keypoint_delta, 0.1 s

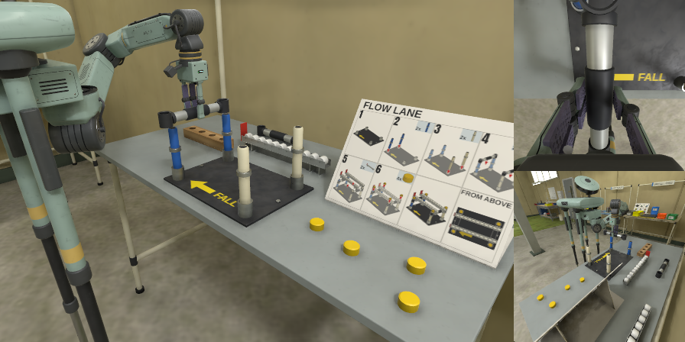R -189 260 1005, 0 100 0, 70 0 -72, 33. Base. Camera 485, -1 42 91, 100 2 0

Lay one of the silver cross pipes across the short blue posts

R500501523524500476477500524
